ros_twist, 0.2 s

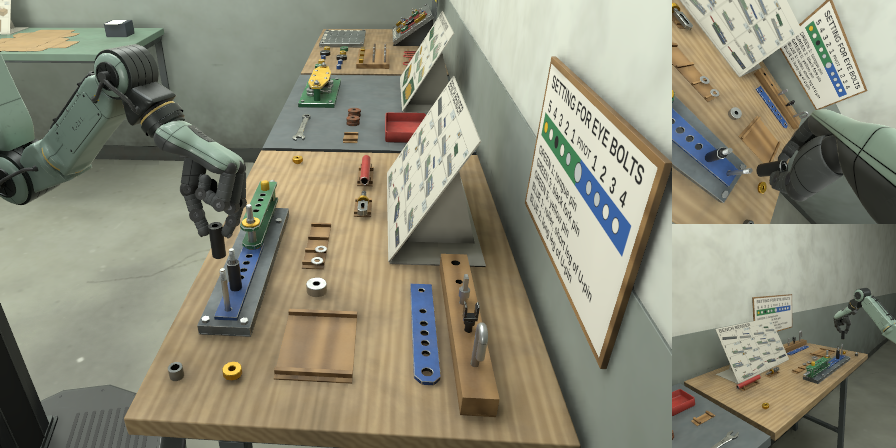R 490 -263 194, -8 -34 -94, 97 -23 0, 8, tips 22 37 149, 22 73 151, 8 55 76, -13 52 67. Base. Camera 566 -1020 626, 13 85 -50, 99 -15 -1

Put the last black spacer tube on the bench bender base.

twist: {linear: {x: 0.000, y: 0.000, z: 0.000}, angular: {x: 0.00, y: 0.00, z: 0.00}}
gripper: {position: 0.000}
thumb: {thumb_x: -0.006, thumb_y: -0.003, thumb_z: -0.004}
index: {index_x: 0.000, index_y: 0.000, index_z: 0.000}
middle: {middle_x: 0.000, middle_y: 0.000, middle_z: 0.000}
ring: {ring_x: 0.000, ring_y: 0.000, ring_z: 0.000}
cmd_vel: {linear: {x: 0.000, y: 0.000}, angular: {z: 0.00}}
